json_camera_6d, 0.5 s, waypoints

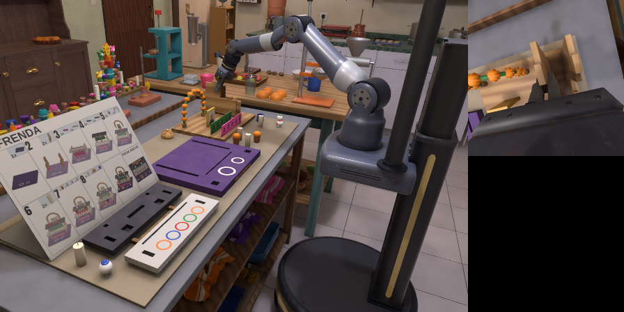R -79 -320 1675, -41 73 55, 42 -39 82, 10. Base. Camera 595, 4 -90 -44
{"arm": {"position": [-0.079, -0.320, 1.675], "rotation": [-0.810, -0.569, 0.144, 0.417, -0.386, 0.823], "gripper": 0.010}, "base": [0.000, 0.000, 0.000]}

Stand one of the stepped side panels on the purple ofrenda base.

{"arm": {"position": [-0.055, -0.352, 1.577], "rotation": [-0.809, -0.571, 0.135, 0.408, -0.382, 0.829], "gripper": 0.000}, "base": [0.000, 0.000, 0.000]}
